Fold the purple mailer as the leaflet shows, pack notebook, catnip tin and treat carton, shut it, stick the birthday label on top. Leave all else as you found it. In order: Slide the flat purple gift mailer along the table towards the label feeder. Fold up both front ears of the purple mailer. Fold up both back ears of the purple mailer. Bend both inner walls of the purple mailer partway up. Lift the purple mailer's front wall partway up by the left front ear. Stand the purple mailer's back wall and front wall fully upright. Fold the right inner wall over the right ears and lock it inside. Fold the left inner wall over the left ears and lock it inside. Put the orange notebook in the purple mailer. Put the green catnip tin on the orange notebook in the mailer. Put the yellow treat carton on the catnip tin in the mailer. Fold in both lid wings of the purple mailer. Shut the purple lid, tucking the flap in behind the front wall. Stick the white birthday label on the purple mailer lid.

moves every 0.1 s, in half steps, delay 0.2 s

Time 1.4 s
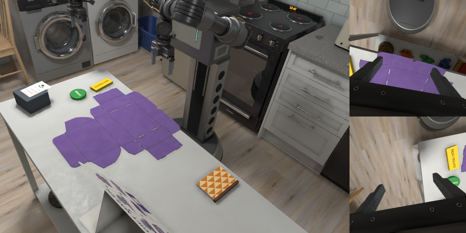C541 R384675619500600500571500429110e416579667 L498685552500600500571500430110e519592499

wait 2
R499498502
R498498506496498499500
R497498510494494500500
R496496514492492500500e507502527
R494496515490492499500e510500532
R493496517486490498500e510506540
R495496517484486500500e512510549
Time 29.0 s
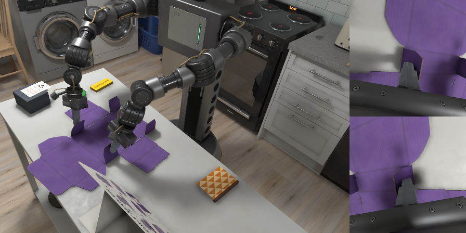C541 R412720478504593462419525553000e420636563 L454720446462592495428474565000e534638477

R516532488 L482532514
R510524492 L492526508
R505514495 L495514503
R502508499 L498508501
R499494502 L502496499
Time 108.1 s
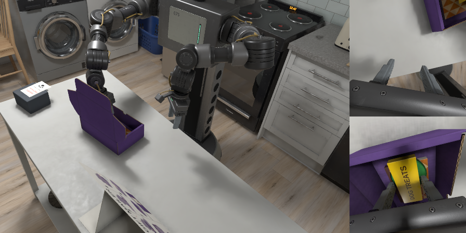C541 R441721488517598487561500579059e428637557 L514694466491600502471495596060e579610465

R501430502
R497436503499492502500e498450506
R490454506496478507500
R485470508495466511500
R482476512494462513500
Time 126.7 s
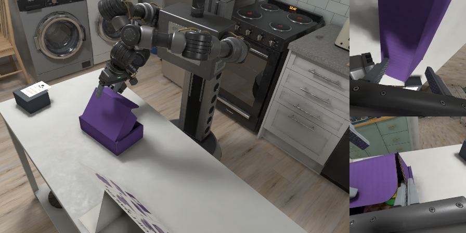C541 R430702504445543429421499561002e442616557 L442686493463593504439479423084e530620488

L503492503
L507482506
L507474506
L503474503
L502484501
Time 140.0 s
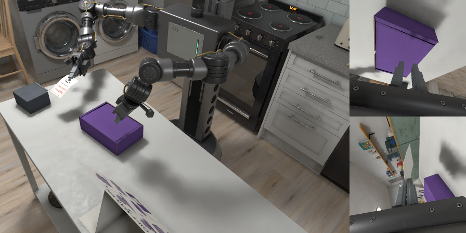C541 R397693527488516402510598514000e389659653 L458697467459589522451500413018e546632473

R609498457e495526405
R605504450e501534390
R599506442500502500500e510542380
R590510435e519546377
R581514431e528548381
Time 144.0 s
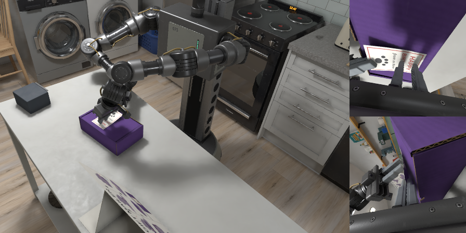C541 R450710493486516402510598514000e403689595 L437710480468591525438500421018e519640490

L498518499
L503516497
L501518496
hold
hold
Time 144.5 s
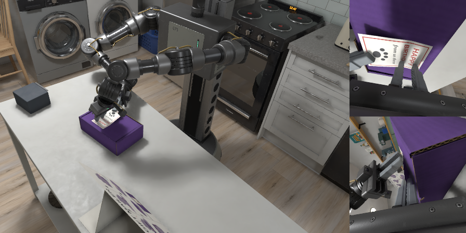C541 R449710494486516402511598514000e403690595 L434712483467591525438500421018e515641495

R502498499499498502513
hold
R502496499
hold
R501502504
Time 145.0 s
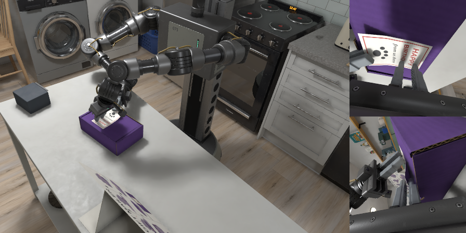C541 R450709494486515402510599513012e403690595 L434712483467591525438499421017e515642495

R501500513502500499500
R501500525508500494500
R499498533513500489500
R487488542516500486500
R472474548516500486500e450396547 L503514497
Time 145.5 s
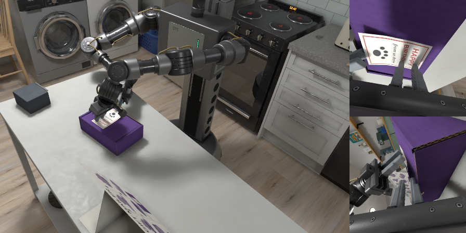C541 R451709498487519403512598517013e402689596 L434712483467591525438499421017e515642494

R458462557516500488500e447358558 L503502497
R447456556515502490500e456334556 L504488501
R437450543511508489500e475324545 L520474520
R423442525509514488500e497328534 L535466540
R412436503507522489500e510352523 L546476552e562472446
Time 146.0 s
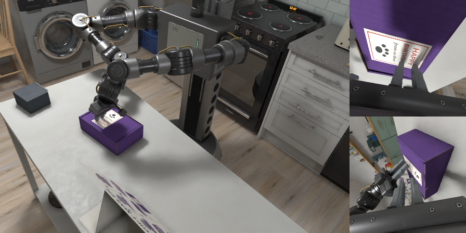C541 R443701510489531406522593528013e391663608 L434711483468591525438500421018e515641494

R404436486505526489500e517386513 L543494549
R399434477503530488500 L526512534
R397434476503530490500 L509526513
R401436477503530490500 L502528501
R406440479503528490500 L501522498
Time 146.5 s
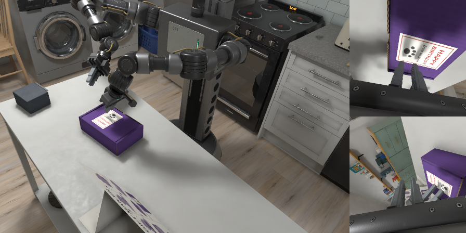C541 R418684510473538411538589526013e393630614 L443708494468591524439499421018e528636483

R442458486502518494500 L500518500
R478484496 L500516500
R498498499500502500500 L500512500
L500510500
L500500500
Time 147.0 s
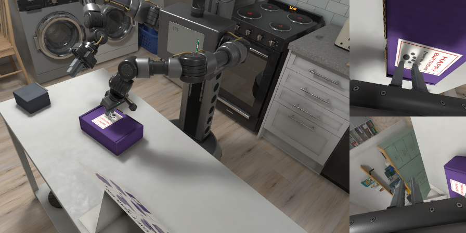C541 R403674507462540417546586521013e397618615 L443712494467591525438499421018e528640482

L503488497
L524486482
L544490468
L539504471
L516512488
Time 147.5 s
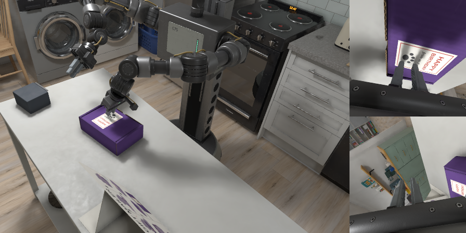C541 R402674507461540417546586520013e397618614 L446710492468591525438500421018e529638481

L500518500
L497516503
L499512502
L500510500
L500500500
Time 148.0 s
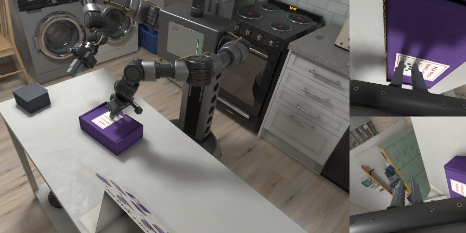C541 R403673507461540417546586520013e397618614 L449712489467591524439499421018e534640478

L499488502
L499486502
hold
hold
R500500500
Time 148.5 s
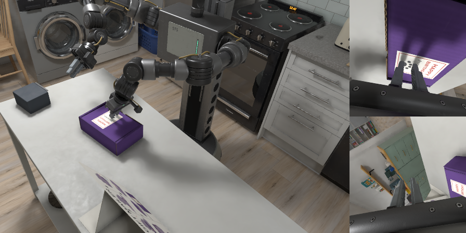C541 R402674506461540417546586520013e397618614 L449711489468591525438500421018e534639478

hold
R500500500500500500540 L509484498500500500540
R499500502500500500540 L522456496500500500540
R502500501500500500540 L538434496500500500540
R502500501500500500540 L553428502500500500540
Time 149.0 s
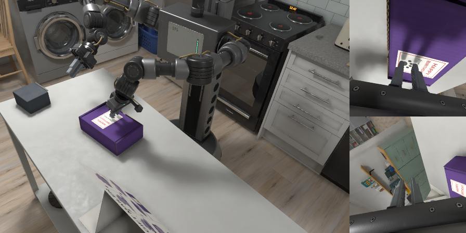C541 R402674506461540417546586520013e397618614 L450708489468591525438500421019e534638478

R502500501500500500540 L567432512500500500540
R500500500500500500540 L582436518500500500540e582458474
R500498500500500500540e504492499 L591438525500500500540
R500498500500500500538 L594436528501500498526
R502498501 L594436528
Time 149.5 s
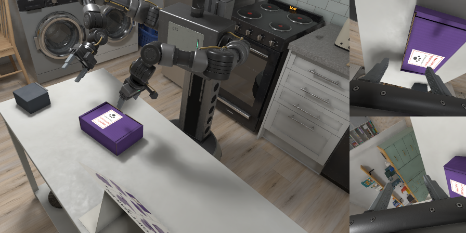C541 R402674506462540417546586520072e397619614 L464693491467591524439499421083e549628473

L592438527
L573452522
L539476510
hold
hold
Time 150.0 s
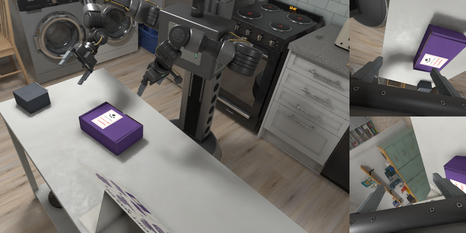C541 R403674507462540417546586520110e397617614 L488677497467591524439499421109e570620469

hold
hold
hold
hold
hold
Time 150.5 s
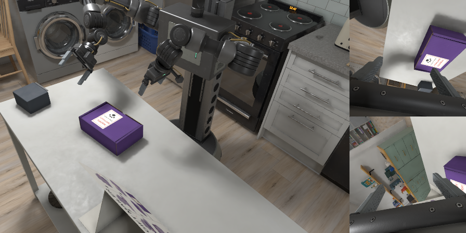C541 R402674507461540417546586520110e397617614 L488677497468592525439500421109e571619469

hold
hold
hold
hold
hold
hold
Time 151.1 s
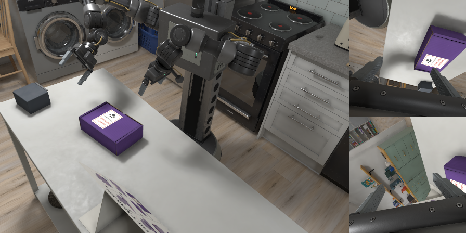C541 R402674506462540417546586520110e397617614 L488677497468592525439500421109e571619469

hold
hold
hold
hold
hold
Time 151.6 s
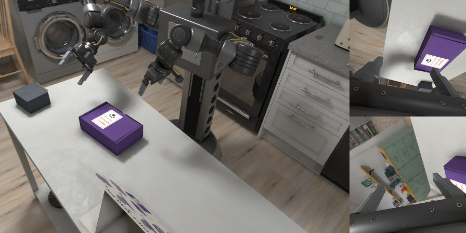C541 R402674506462540417546586520110e397617614 L488677497468592525439500421109e571619469

done
